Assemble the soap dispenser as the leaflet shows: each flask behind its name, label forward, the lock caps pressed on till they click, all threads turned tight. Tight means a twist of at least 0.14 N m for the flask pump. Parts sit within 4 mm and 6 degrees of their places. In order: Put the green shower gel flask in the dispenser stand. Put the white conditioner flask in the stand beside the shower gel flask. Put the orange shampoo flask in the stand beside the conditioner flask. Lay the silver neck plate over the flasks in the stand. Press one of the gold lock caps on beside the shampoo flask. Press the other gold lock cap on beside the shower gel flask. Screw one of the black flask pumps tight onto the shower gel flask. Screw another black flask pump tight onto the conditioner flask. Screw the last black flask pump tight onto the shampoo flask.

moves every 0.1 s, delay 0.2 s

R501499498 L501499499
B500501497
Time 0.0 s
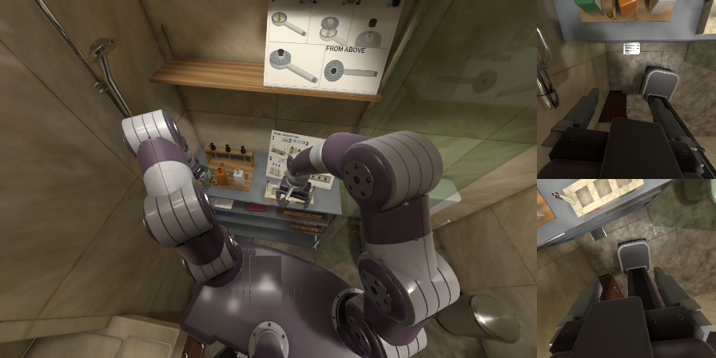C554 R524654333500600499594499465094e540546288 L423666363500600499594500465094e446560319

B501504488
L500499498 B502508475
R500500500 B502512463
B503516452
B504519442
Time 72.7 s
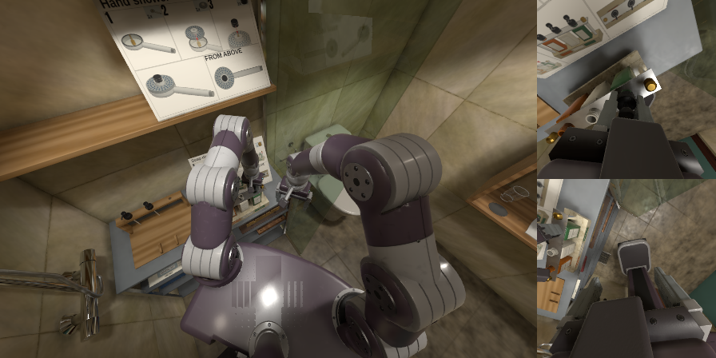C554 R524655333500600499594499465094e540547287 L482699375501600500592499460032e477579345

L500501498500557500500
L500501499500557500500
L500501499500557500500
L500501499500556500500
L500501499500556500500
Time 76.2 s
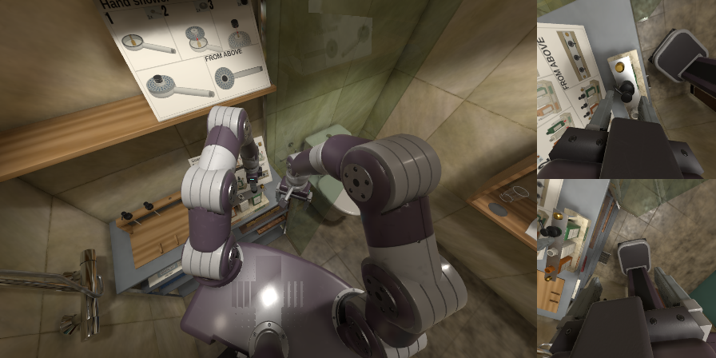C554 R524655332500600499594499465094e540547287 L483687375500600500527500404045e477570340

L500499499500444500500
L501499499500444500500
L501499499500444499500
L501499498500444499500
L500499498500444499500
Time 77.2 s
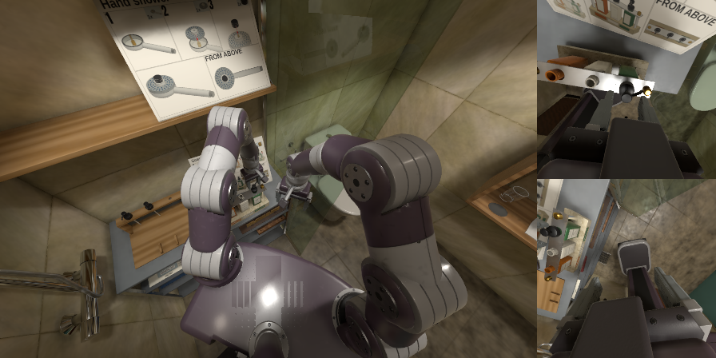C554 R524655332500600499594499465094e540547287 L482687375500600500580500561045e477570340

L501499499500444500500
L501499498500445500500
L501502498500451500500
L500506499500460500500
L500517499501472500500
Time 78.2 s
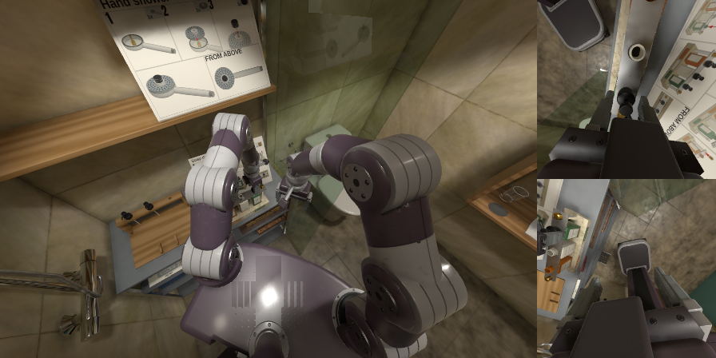C554 R524655332500600499594499465094e540547287 L482697375500600499445500583045e478578344

L500499499500501500460
L500498499500500500460
L501498499500500500490
L501499499500500500490
L501499498500500500490
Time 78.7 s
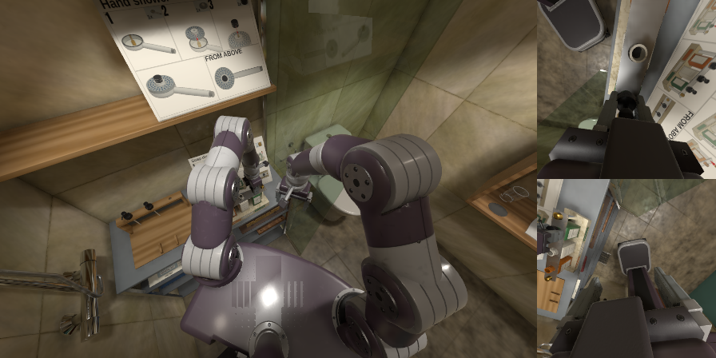C554 R524655332500600499594499465094e540547287 L482699375500600499445501584032e478580345

hold
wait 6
L500498498
hold
hold
L501499498500500500500
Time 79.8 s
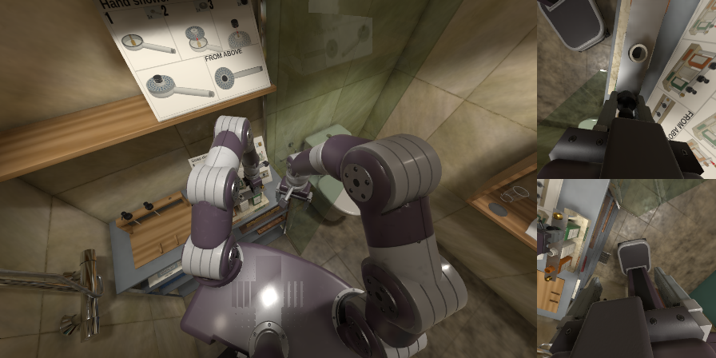C554 R524655332500600499594499465094e540547287 L482699375500600499445501583032e478580345

hold
L501499498500503500500
L501500498500516500500
L500501498499532500500
L500501498499546500500
L501501498500554500500
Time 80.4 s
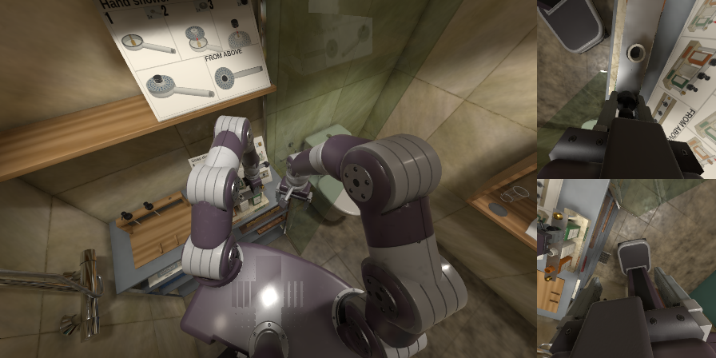C554 R524655332500600499594499465094e540547287 L482700375499600499453500588032e478580345

L501501498500558500500
L501501498499559500500
L500501498499559500500
L501501498500559500500
L501501498500559500500
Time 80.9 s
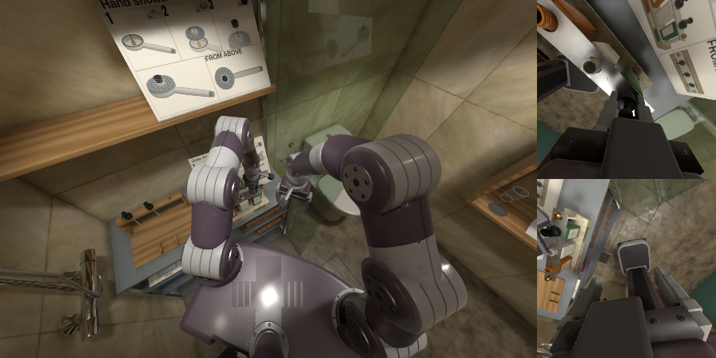C554 R524655332500600499594499465094e540547287 L482700375499600499555501584032e478580345

L501501498500559500500
L500501498499558500500
L500501498499559500500
L501501497500559500500
L501501497500559500500
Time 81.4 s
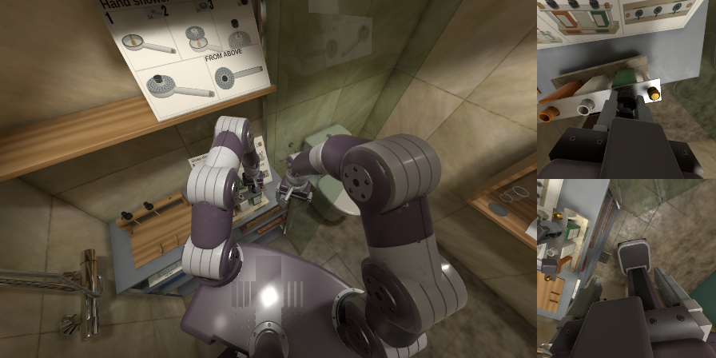C554 R524655332500600499594499465094e540547287 L482700375500600500600500492032e478580345

L501501497499559500500
L500501498499559500500
L500501497499559500500
L500501497499558500500
L500501497500558500500
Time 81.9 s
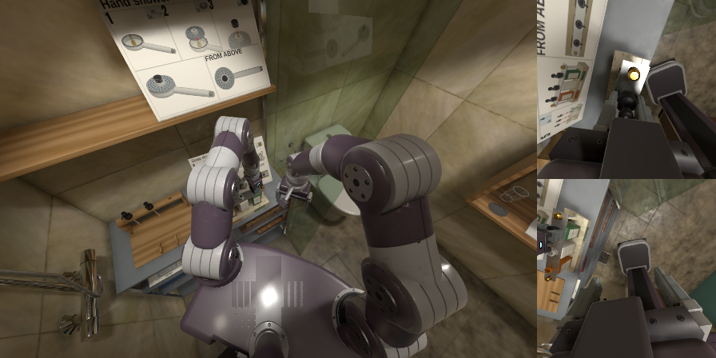C554 R524655332500600499594499465094e540547287 L483700375500600500549500413032e478580345

L500501497500559500500
L500501497499559500500
L500501497499559500500
L500501497499559500500
L500501497499557500500
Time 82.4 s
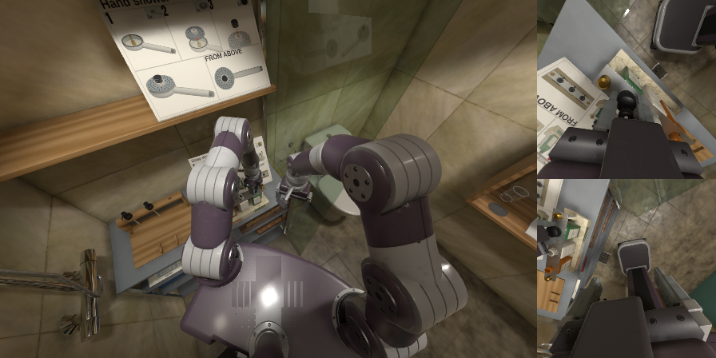C554 R524655332500600499594499465094e540547287 L482700375500600499447499415032e478581345

L500501497500549500500
L500501497500537500500
L500500498499521500500
hold
hold
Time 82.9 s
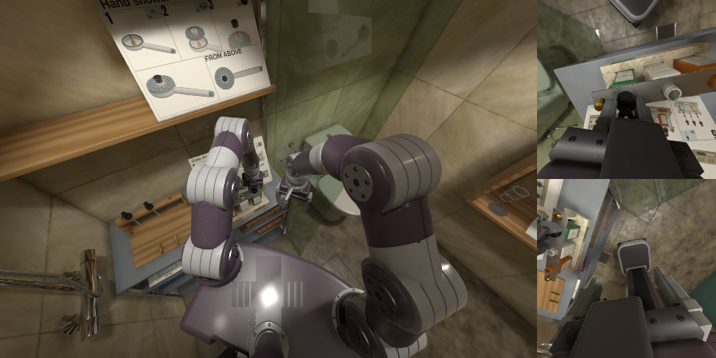C554 R524655332500600499594499465094e540547287 L482700375500600499400500494032e478581345

hold
L500500498500500500513
hold
hold
L501499499
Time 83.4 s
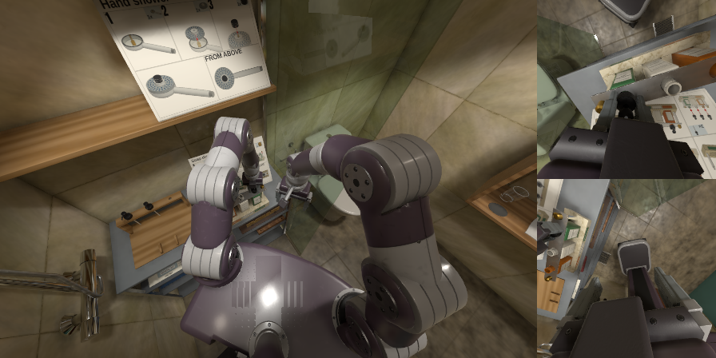C554 R524655332500600499594499465094e540547287 L482700375500600498400500497044e478581345

L501491499
L501477499501500500500
L501469499501497500500
L501470498501493500500
L501479498501485500500
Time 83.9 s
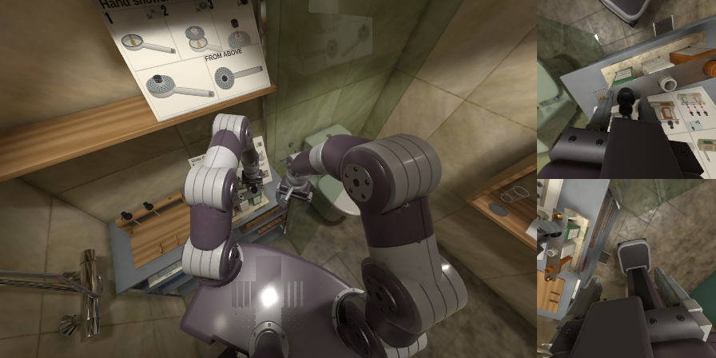C554 R524655332500600499594499465094e540547287 L482693375500600499400500496045e477575342

L501490499500474500500
L501498500499462500500
L500499500500453500500
L500499499500448500500
L500499498500447500500
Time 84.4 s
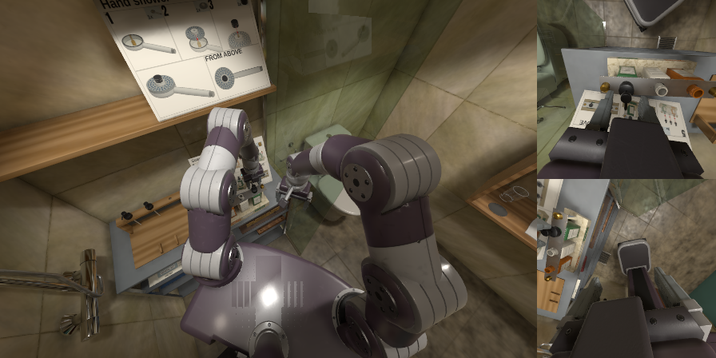C554 R524655332500600499594499465094e540547287 L482688375500600500417500444045e477571340

L501499498500446500500
L501499499500446500500
L501499499500446499500
L500499499500447499500
L500499498500447500500
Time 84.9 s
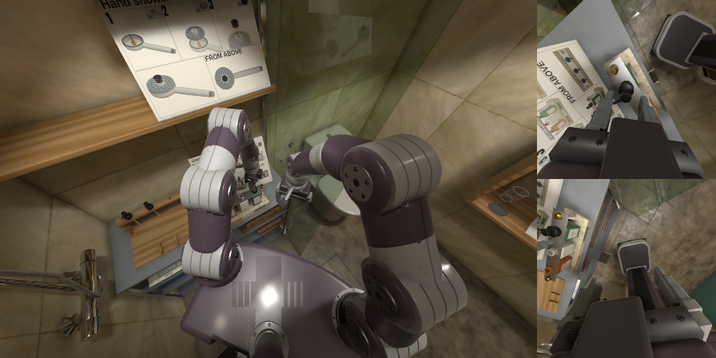C554 R524655332500600499594499465094e540547287 L482688375500600500501500400045e477571340

L501499498500446500500
L501499498500446500500
L501499499500446499500
L500499499500446499500
L500499499500446499500
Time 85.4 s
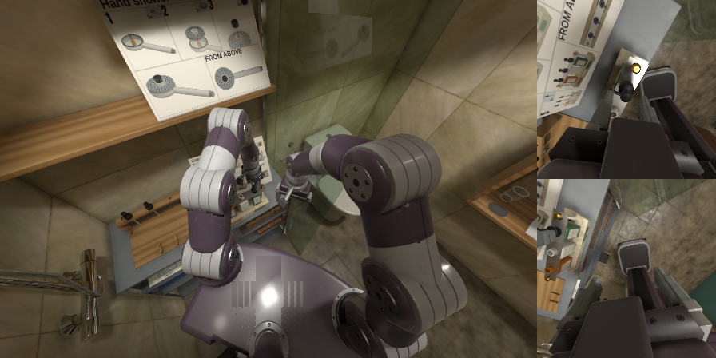C554 R524655332500600499594499465094e540547287 L482688375500600500584500446045e477571340

L501499498500446500500
L501499498500447500500
L501500499500450499500
L500503499500457499500
L500511498500467500500
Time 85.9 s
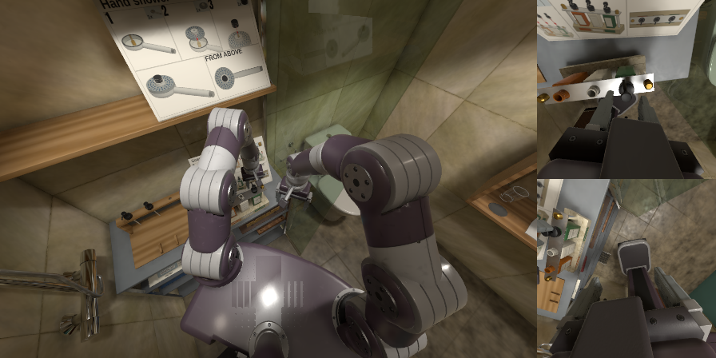C554 R524655332500600499594499465094e540547287 L482688375500600500592500539045e477571340

L500522498500477500500
L501526499500487500500
L501522499499495500500
L501513499
L500505498
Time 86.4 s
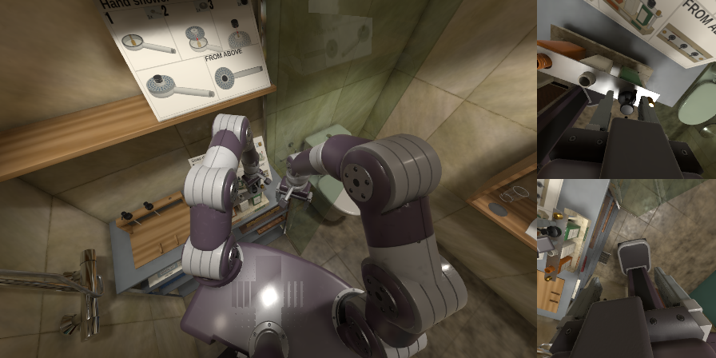C554 R524655332500600499594499465094e540547287 L482698375500600499571501570045e478579344

L500500499501500500460
L500499499501500500460
L501498499500500500466
hold
L501499499
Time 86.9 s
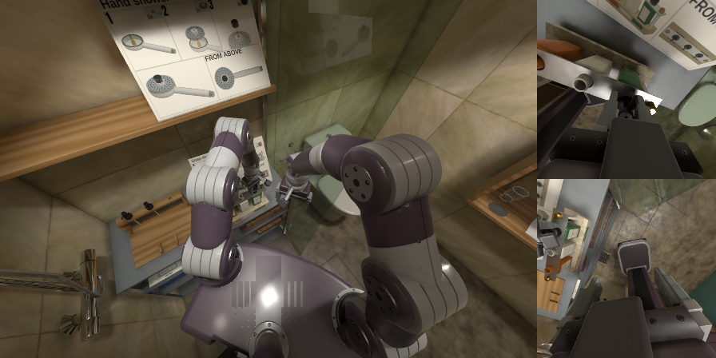C554 R524655332500600499594499465094e540547287 L482700375500600499571501570032e478581345

hold
hold
L501500498501515500500
L501501498500531500500
L501501498500543500500
Re500501501 L501501498500550500500e501500504
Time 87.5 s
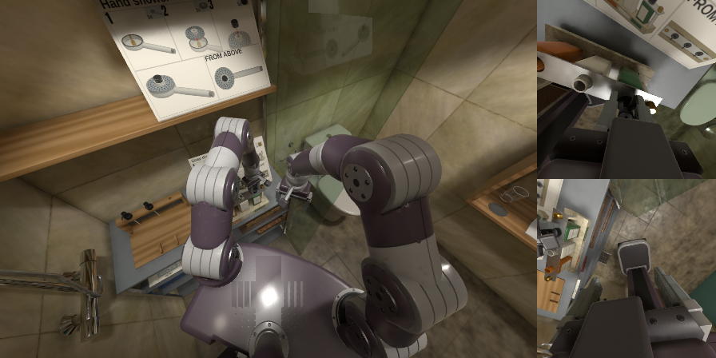C554 R524655332500600499594499465094e540547287 L483700375499600499581501559032e478581345

L501501498500553500500
L501501498500554500500
L500501497500554499500
L500501497500555499500
L500501497499554499500
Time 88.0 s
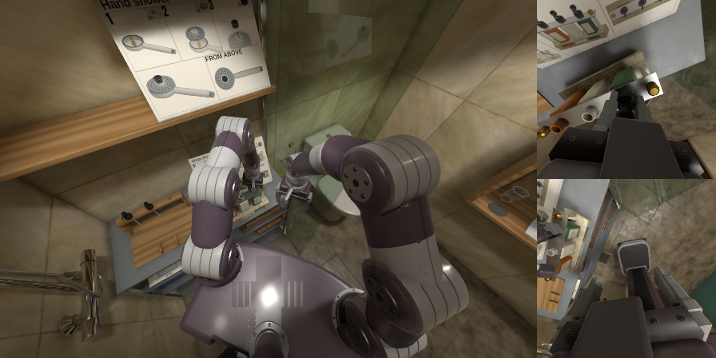C554 R524655332500600499594499465094e540548287 L482700375499600500596501472032e478580345

L501501498499554500500
L501501497499555500500
L501501497499555500500
L500501497499554500500
L500501497499554500500
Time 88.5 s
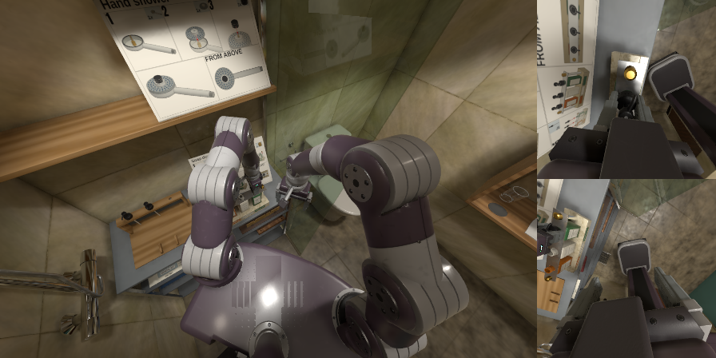C554 R524655332500600499594499465094e540548287 L482701375499600500529500404032e478581345

L500501497499554500500
L500501497499553500500
L500501497499549500500
L500501497499542500500
L500501497499531500500
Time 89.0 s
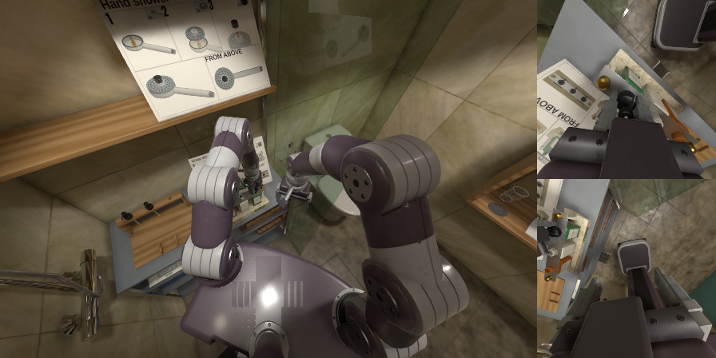C554 R524655332500600499594499465094e540548287 L482701375500600500438500421032e478581346

L500501498500521500500
L500500498500511500500
hold
hold
L500500498500502501513
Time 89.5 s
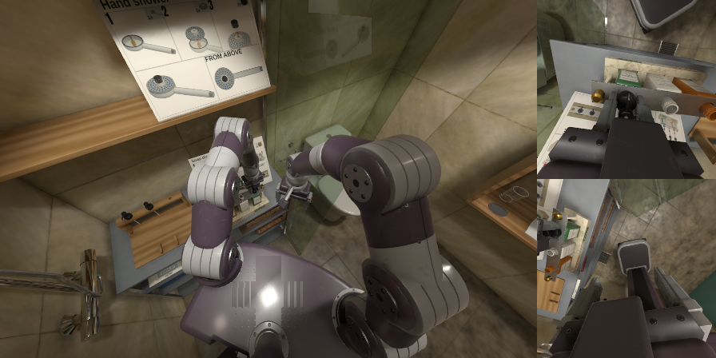C554 R524655332500600499594499465094e540548287 L482701375500600499413500451032e478581346

hold
L501500498500501500500
L501499499
hold
hold
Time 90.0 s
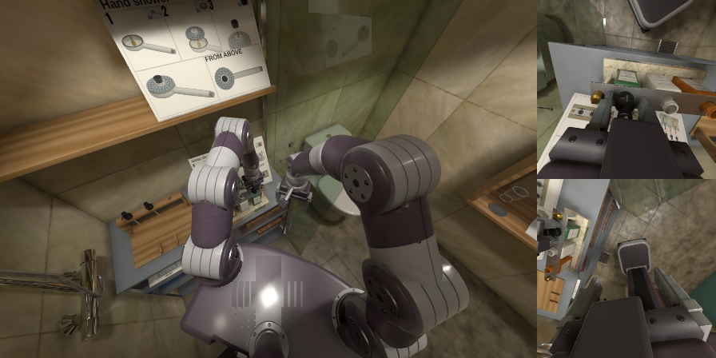C554 R524655332500600499594499465094e540548287 L482701375500600499412499453045e478581346

hold
L500489499
L500478499
L501468499500499500500
L500465498500496500500
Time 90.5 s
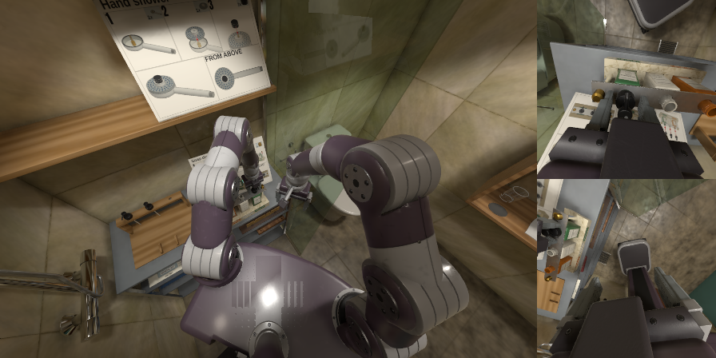C554 R524655332500600499594499465094e540548287 L482698375500600499412500453045e478580345

L494470497500485500500
L488478496501472500500
L483485494501463500500
L480490493501459500513
L474493491501456499500
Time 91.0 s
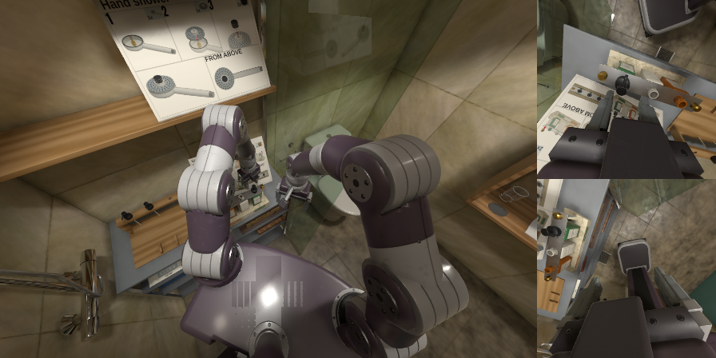C554 R524655332500600499594499465094e540548287 L478684374500600501434501425045e474567338

L468495489502456499500
L459497486502456500500
L451499483501456500500
L443502481501457500500
L437504479502459500500
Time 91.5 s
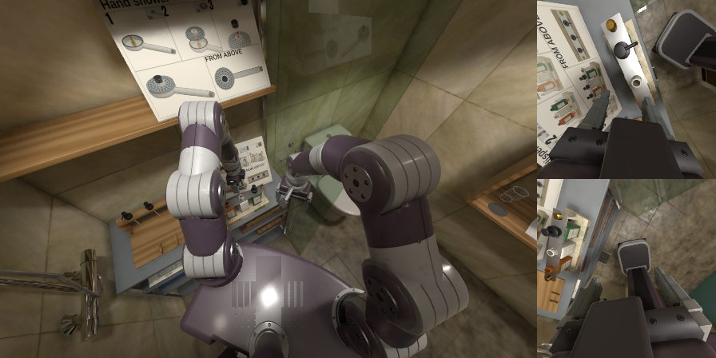C554 R524655332500600499594499465094e540548287 L461682369500600504501504400058e465563335

L435504479502462500500
L435504478501464501500
L434505478501467501500
L434505478501469501500
L434505478501470502500
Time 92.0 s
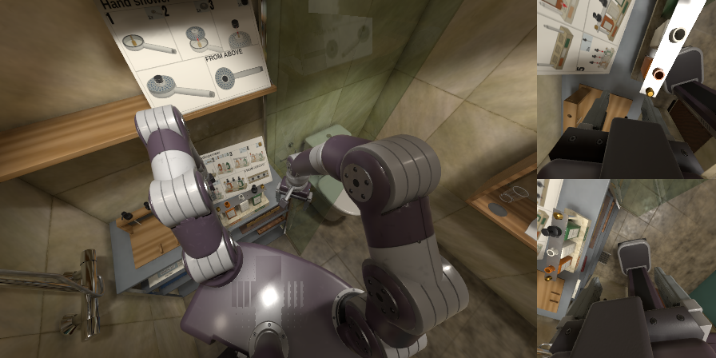C554 R524655333500600499594499465094e540548287 L425685358498600506571506430058e440564329

L434505478501472502500
L435506478501473502500
L434506479501472502500
L434507481502470501500
L435508484503467501500
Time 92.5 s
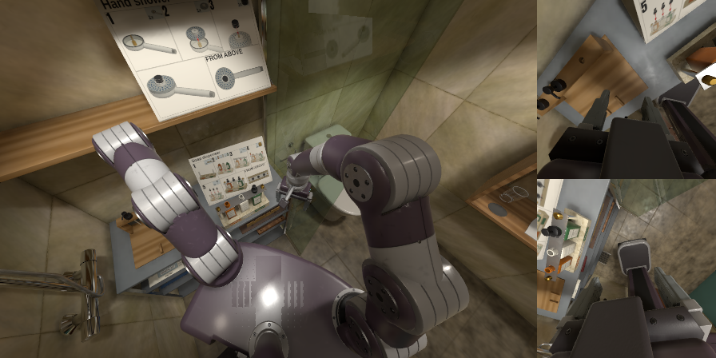C554 R524655333500600499594499465094e541548288 L395688349494600506595507471058e424569322

L440509490503462501500
L447510496504458501500
L460511506505456500500
L472512514506457500500
L478515520506459500500
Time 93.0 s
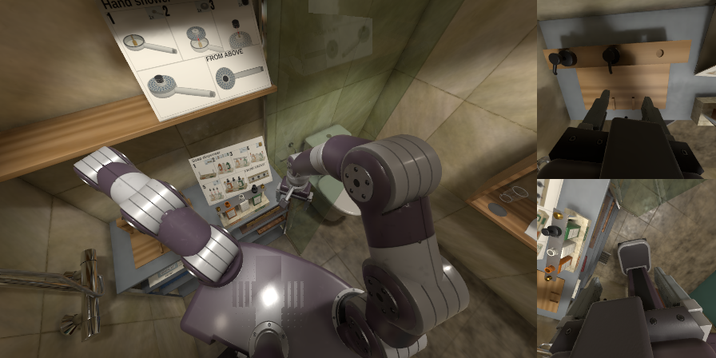C554 R525655333500600499594499465094e541547288 L362694345490599506589506546058e407585317

L480517522506463500500
L482518519504475500500
L485515513502487500500
L492509507502495501500
L498502502
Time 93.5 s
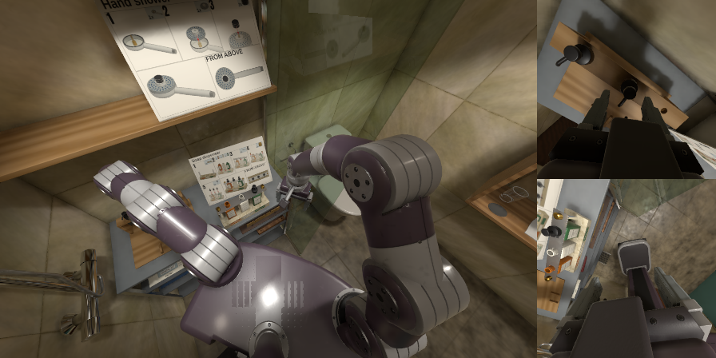C554 R525655332500600499594499465094e541547287 L352703354488599507551501586058e403601320

hold
hold
hold
hold
L500499500
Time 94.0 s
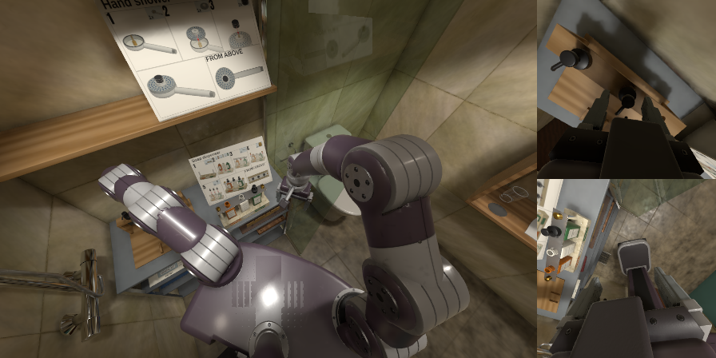C554 R525655333500600499594499465094e541547288 L351703355487599508550500586058e403602321

L500499501
hold
hold
hold
L499508499500499500500
L498515500499499499460
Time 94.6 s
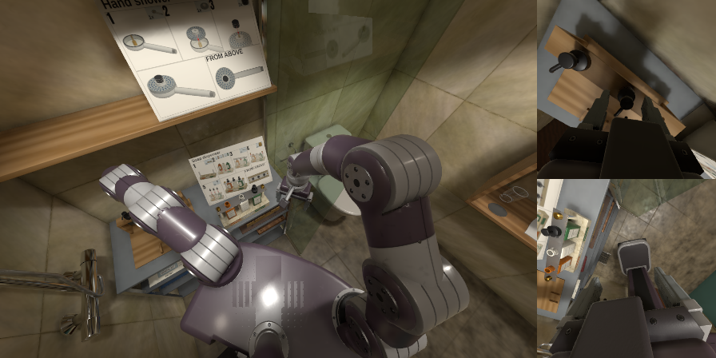C554 R525655333500600499594499465094e541547287 L351703355487599508551500586058e403603321

L498512500500499500460
L500504500500500500460
L501500499500500500490
L501500498500500500490
L501500498500500500490
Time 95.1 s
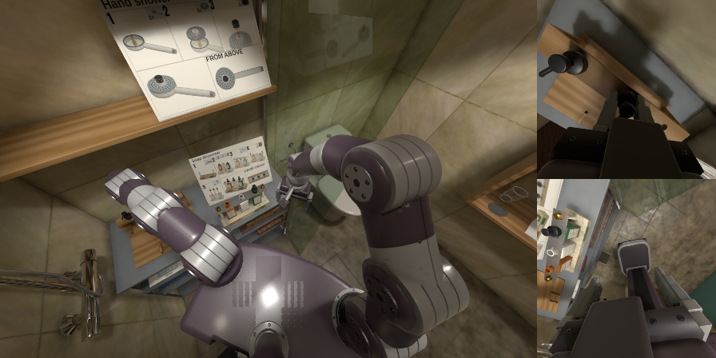C554 R525655333500600499594499465094e541548288 L350708356487599507550500587032e403608321

hold
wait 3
L502490498502501504500
L504478497504501507500
L507463496506501508500
L509455494505500508500
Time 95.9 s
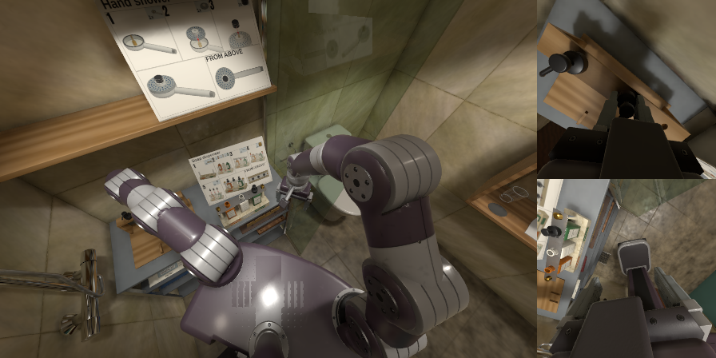C554 R525655332501600499594499465094e541548287 L350705356483598509550500586032e404601321

L508451493503500505500
L510453495501500502500
L523461498501500499500
L539469501
L555478503500500497500
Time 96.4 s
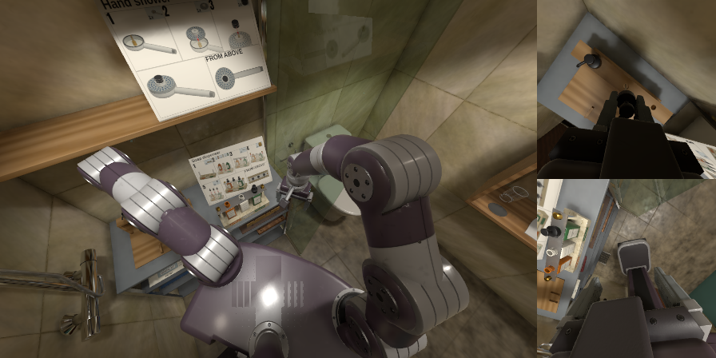C554 R525655333501600499594499465094e541548288 L355683354474595516551500586032e411577317

L565483504501500497500
L570486505501500496500
L571488505501501496500
L571490505501501495500
L571490506501500495500
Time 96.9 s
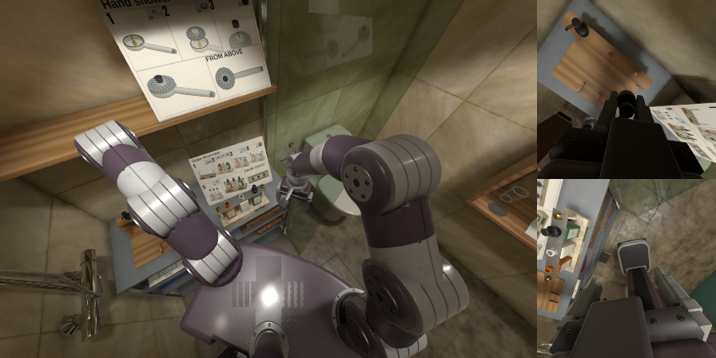C554 R525655333501600499594499465094e541548288 L381673355476595518551496586032e426563317

L571490506501500495500
L572490506501500495500
L573490505501500494500
L573490506501500494500
L573491506500500494500
